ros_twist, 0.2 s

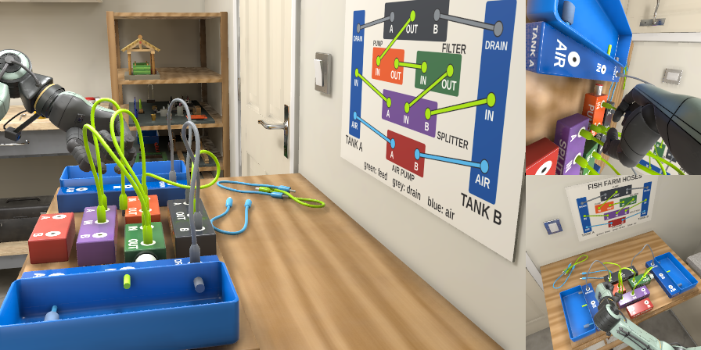R 544 188 119, 32 -75 -58, 85 49 -16, 6, tips 23 38 128, 24 74 130, 8 53 89, -13 48 80. Base. Camera 584 -833 371, 22 94 -25, 97 -22 0

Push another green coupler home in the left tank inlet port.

twist: {linear: {x: 0.041, y: 0.005, z: -0.011}, angular: {x: -0.26, y: -0.21, z: -0.95}}
gripper: {position: 0.006}
thumb: {thumb_x: 0.000, thumb_y: 0.000, thumb_z: 0.000}
index: {index_x: 0.000, index_y: 0.000, index_z: 0.000}
middle: {middle_x: 0.000, middle_y: 0.000, middle_z: 0.000}
ring: {ring_x: 0.000, ring_y: 0.000, ring_z: 0.000}
cmd_vel: {linear: {x: 0.000, y: 0.000}, angular: {z: 0.00}}
